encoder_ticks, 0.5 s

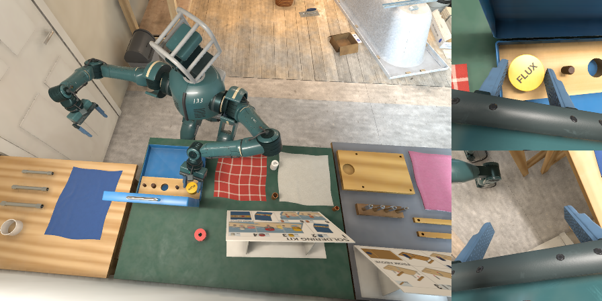R joints 105 77 -78 102 -67 108 -58, 383 -366 988, 0 26 -97, 100 2 0, 110. L joints 127 44 -123 127 -105 66 89, 454 172 891, 50 3 -86, 8 -100 1, 57. Torso joints 258. Base. Camera 674 456 1899, -41 -19 -89, -41 91 -1
3243,2925,1156,3209,1290,3272,1383,110,3487,2548,649,3494,857,2804,3062,57,258,0,0,2048

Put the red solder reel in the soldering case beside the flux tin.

3244,2924,1156,3208,1290,3273,1384,110,3579,2642,680,3468,975,2841,2874,66,258,0,0,2048
